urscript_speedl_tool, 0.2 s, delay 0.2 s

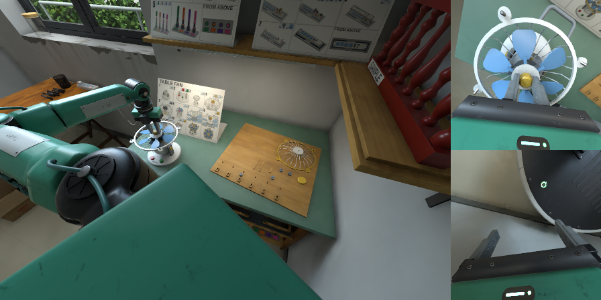R 120 1039 -390, -1 100 1, -8 -1 100, 110. L -335 517 576, 0 100 0, 100 0 -3, 25. Base. Head 46 49. Camera 1474, 0 75 66, 100 0 0

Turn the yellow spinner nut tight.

speedl(in_tool([0.000, 0.000, 0.000, 0.00, 0.00, 0.00]), a=5) # right
rq_move(0) # right
speedl(in_tool([-0.005, 0.002, 0.001, 0.03, -0.02, 2.11]), a=5) # left
rq_move(255) # left
set_base([0.000, 0.000, 0.00])
set_head([0.00, 0.00])
